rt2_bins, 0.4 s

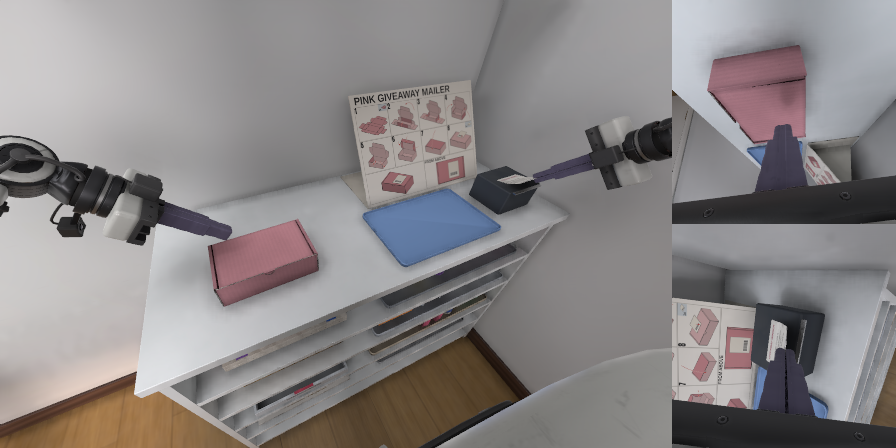R 458 -712 120, 67 2 -74, -74 -3 -67, 0. L 553 41 115, 4 -71 -70, 100 5 0, 0. Base. Head -22 42. Camera 147 -31 450, 69 -28 -67, -37 -93 0

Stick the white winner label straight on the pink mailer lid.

0 133 128 171 128 128 128 254 128 128 128 128 128 128 255 128 128 128 128 128
